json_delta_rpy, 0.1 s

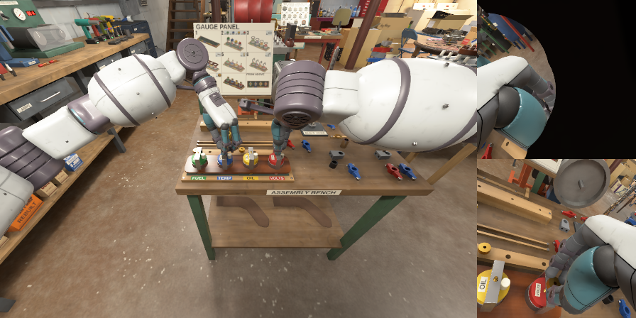R 686 -126 107, 4 0 -100, 94 -35 4, 11, tips 20 41 153, 34 73 155, 9 73 154. L 688 47 106, -3 -5 -100, 69 72 -6, 11, tips 21 -40 153, 34 -71 155, 8 -72 153. Base. Head 0 43. Camera 262 0 450, 73 0 -68, 0 -100 0

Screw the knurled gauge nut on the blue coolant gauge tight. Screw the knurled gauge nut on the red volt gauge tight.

{"right": {"rotation": {"roll": 0.0, "pitch": 0.0, "yaw": -2.3}, "grip": 0.10}, "left": {"position": {"x": 0.3, "y": 0.4, "z": 0.2}, "rotation": {"roll": 0.1, "pitch": -0.1, "yaw": -2.1}, "grip": 0.10}}
